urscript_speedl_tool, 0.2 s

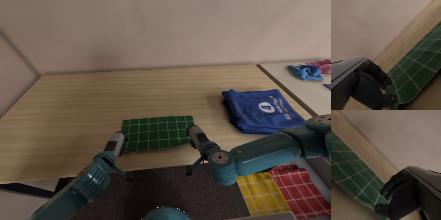R 112 503 274, -6 93 37, -17 -37 91, 21, tips 15 29 124, 21 65 125, 4 65 125. L -176 504 245, -1 93 38, 1 38 -93, 22, tips 15 -28 124, 21 -65 125, 4 -65 125. Base. Head -6 49. Camera 1328, 0 75 66, 100 0 0

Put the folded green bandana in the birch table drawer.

speedl(in_tool([0.001, 0.028, -0.028, 0.14, 0.10, -0.20]), a=5) # right
rq_move(182) # right
set_thumb([0.000, -0.011, -0.001]) # right
set_index([0.001, 0.011, 0.001]) # right
set_middle([0.000, 0.014, 0.000]) # right
speedl(in_tool([0.004, -0.023, -0.030, -0.15, 0.08, 0.20]), a=5) # left
rq_move(182) # left
set_thumb([0.000, 0.013, 0.000]) # left
set_index([0.001, -0.012, 0.001]) # left
set_middle([0.000, -0.015, -0.001]) # left
set_base([0.000, 0.000, 0.00])
set_head([0.00, 0.00])
